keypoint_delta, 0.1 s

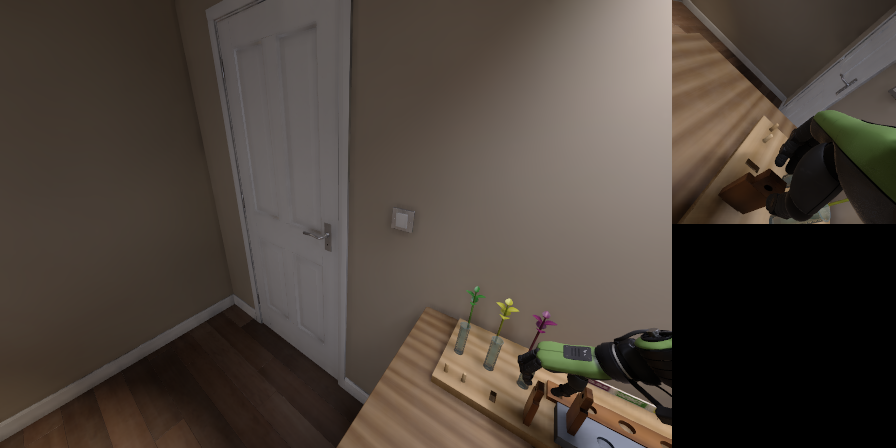R 456 535 357, 5 98 18, -79 -7 60, 32, tips 15 24 125, 24 70 125, 6 70 126, -10 40 66. Base. Head -1 23. Camera 676, 0 39 92, 100 0 0

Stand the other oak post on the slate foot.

R500502499497500505504500499t500500500i500500500m500500500r500500500 B500500500
